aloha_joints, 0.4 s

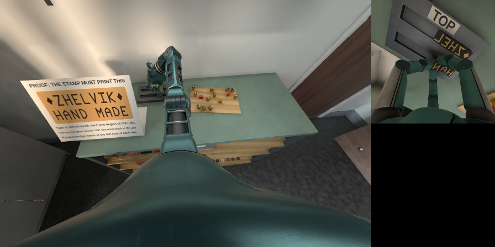R joints 1 61 47 53 -101 103, 656 108 51, 1 20 -98, 0 -98 -20, 15, tips 0 -9 148, 16 9 152, -17 10 151. Torso joints 501. Base. Camera 97 -7 599, 50 -5 -86, -11 -99 0
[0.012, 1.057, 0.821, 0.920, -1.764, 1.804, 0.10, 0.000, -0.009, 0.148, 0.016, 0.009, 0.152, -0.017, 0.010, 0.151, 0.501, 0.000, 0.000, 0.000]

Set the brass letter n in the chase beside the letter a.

[0.020, 1.052, 0.805, 0.918, -1.756, 1.782, 0.00, 0.000, -0.009, 0.148, 0.003, 0.002, 0.145, -0.005, 0.003, 0.145, 0.501, 0.000, 0.000, 0.000]
